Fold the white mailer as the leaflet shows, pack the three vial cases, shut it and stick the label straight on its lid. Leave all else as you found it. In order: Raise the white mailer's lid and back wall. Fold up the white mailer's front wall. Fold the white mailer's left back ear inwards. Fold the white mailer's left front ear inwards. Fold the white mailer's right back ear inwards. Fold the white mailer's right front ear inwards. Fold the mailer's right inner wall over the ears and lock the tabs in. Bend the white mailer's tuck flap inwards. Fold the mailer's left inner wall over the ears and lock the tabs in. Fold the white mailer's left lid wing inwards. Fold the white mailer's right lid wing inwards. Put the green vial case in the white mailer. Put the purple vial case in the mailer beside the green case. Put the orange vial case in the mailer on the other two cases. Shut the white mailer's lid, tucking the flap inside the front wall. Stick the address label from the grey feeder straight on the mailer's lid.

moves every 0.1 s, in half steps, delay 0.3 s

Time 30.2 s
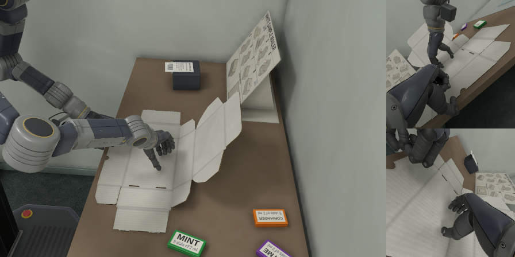C538 R483716484531595498508499600051t515514625i521580625m504581625r488582622l473584610e423634406 L443716495526596493407527524008t516483607i520465572m506456575r490460566l479461560e346677557

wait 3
L498500498
hold
R500498500
hold
R498498502 L498498502
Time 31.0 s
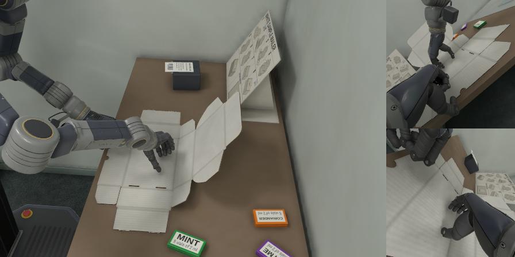C538 R483716484531595498508499600054t515512625i521581626m504581625r488582622l473584610e423634405 L443716495526596493407527524008t516483607i520465572m506456575r490460566l479461560e346677557

R496500502
R494506500
R492510500
R492512500
R492516500
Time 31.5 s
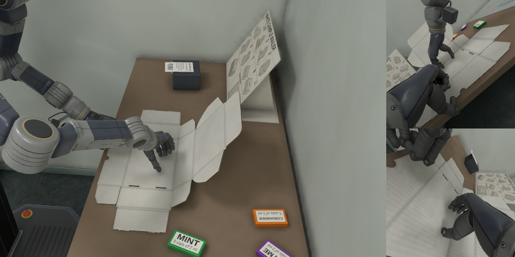C538 R483717484531595498508499600054t515512625i521581626m504581625r488582622l473584610e423634406 L443716495526596494407527524008t516483607i520465572m506456575r490460566l479461560e346677557

R490520499i501501500
R490526499i502501500
R488530499i502501500
R488532499
Rt503500500i503502501
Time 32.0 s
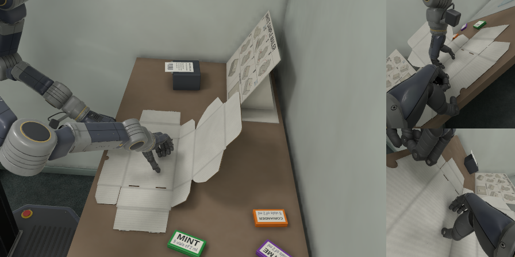C538 R482717484532595499509498600054t513512624i519580625m504581625r488582622l473584610e422635405 L443715495527596494407527524008t516483607i520465572m506456575r490460566l479461560e346677557

hold
Rt505501500
Ri504502501
R490534499t506501501 L502508500
R488536499t507501501i505502501 L504522500
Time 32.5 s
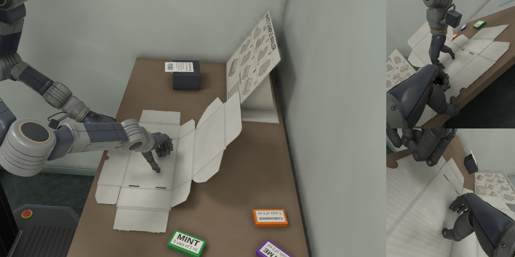C538 R482717484533594500509497600054t512512624i518581625m504581625r488582622l473584610e422636405 L443716495527596494407527524008t516483607i520465572m506456575r490460566l479461560e346677557

R486540499 L508526502
R486542499t508501501i505503501 L512520501
Ri506503501 L516510499
R484544499t509501501 L518502499
Rt510501502i506503502 L516500501
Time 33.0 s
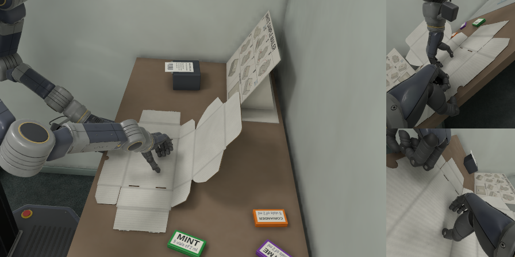C538 R482717484534594499510497599054t512512624i518581625m504581625r488582622l473584610e422636405 L444720495527596494407527524008t516483607i520465572m506456575r490460566l479461560e347678556

Ri507503502
Rt511501501
hold
Rt512501500i508504501
L510500501
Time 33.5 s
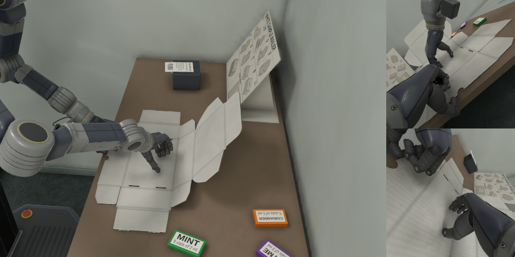C538 R482717484534594499510497599053t513513625i519580626m504581625r488582622l473584610e422636405 L446720494526596494407527524009t516485607i520465572m506456575r490460566l479461560e349678556

Rt512501500i509504500 L514500501
Rt512501500 L516500501
hold
Rt512501500
Rt513501500
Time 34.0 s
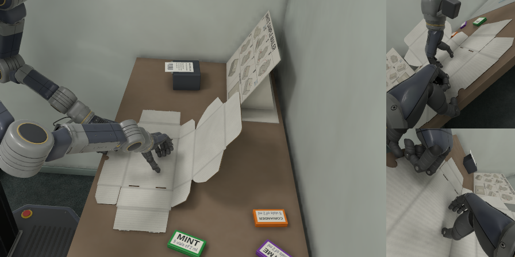C538 R482717484534594500510497599054t513513624i521582625m504581625r488582622l473584610e421636405 L446720494526596494407527524011t517486608i520465572m506456575r490460566l479461560e349678556

hold
L514500501
Rt514501500i506502501 L518500501
hold
L518502501
hold
Rt515501500i505502501
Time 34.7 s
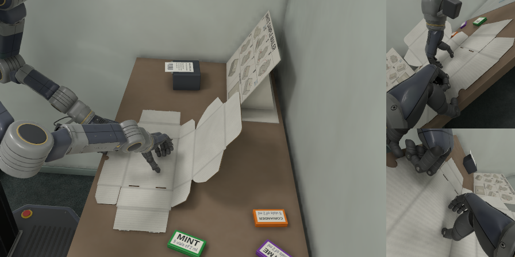C538 R482717484534594500510496599054t514512624i522582625m504581625r488582622l473584610e421637405 L446720494526596494407526524012t517487608i520465572m506456575r490460566l479461560e350679555

hold
L516498501
Rt516501500 L518494501
L520488499
Rt516502500 L520482499
Ri504502502 L520478499
Rt516502500 L522478499
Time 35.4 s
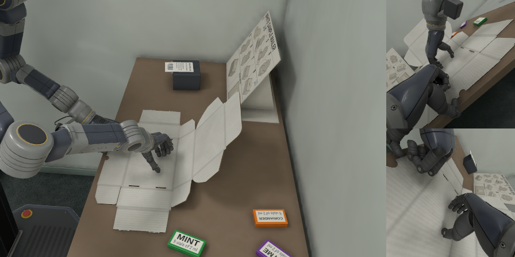C538 R482717484534594500509496599054t514512624i522581625m504581625r488582622l473584610e421637405 L447719494525597494407526524014t518489609i520465572m506456575r490460566l479461560e350679555

L524476499
L528474500
Ri505502500 L532472500498500496500
L536470498
Rt513502501 L540468498
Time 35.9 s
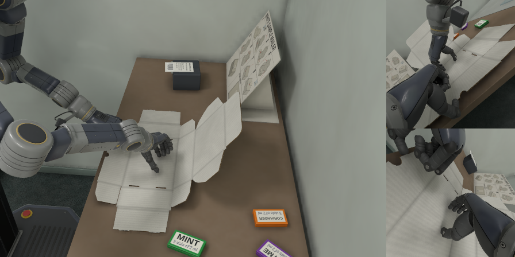C538 R482717484534594500510497599054t517512624i521581626m504581625r488582622l473584610e421636405 L448713494525597494407526524015t518491610i520465572m506456575r490460566l479461560e352679555

Ri505502500 L546470499t498493497
Rt512502501 L550476499498500498500
Rt513502500 L554482501494500498500
Rt513502500 L544490501494500498500
L526500502
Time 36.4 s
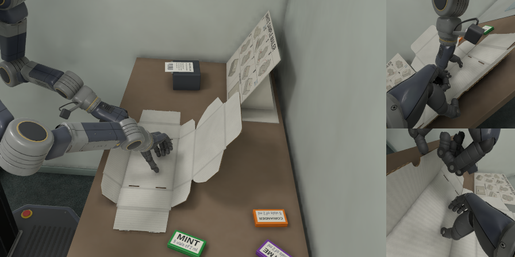C538 R482717484534594499510498599054t516512625i521582626m504581625r488582622l473584610e422635405 L455704494526596492407527524011t517487608i520465572m506456575r490460566l479461560e359681552

Rt512502500i504502500
hold
hold
Rt511502500i503501501
hold
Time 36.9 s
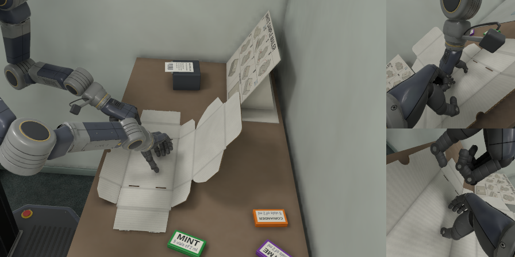C538 R482717484533594498510498600055t516512625i522582625m504581625r488582622l473584610e422635405 L460703494527596490407528524008t516484607i520465572m506456575r490460566l479461560e362681551

L506504500
L508506500
Rt510503500i503501501
hold
hold
Rt510504500 L496470504506500508500
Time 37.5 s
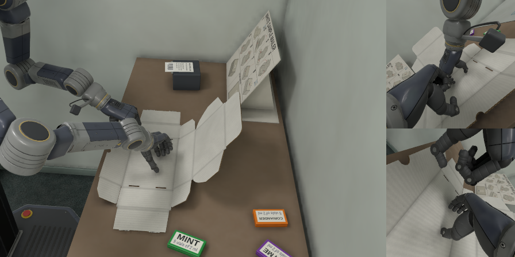C538 R482717484533594499509498600055t516512624i521582625m504581625r488582622l473584610e422635405 L461703494527596490407528524008t516484607i520465572m506456575r490460566l479461560e362681551

L483446511511500515500
Rt510504500 L459466521509500513500
Rt509504500 L440498532504500508500
L430512538500500506500
L434514538500500504500
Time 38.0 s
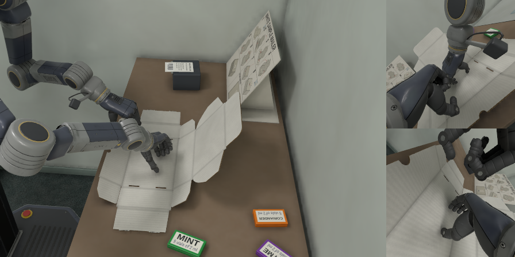C538 R482717484533594499509497600055t515512624i521582625m504581625r488582622l473584610e422635405 L457696496521598494406522525008t516484607i520465572m506456575r490460566l479461560e364681550

L461510522
L490504507
Rt509505501i504500502
hold
hold
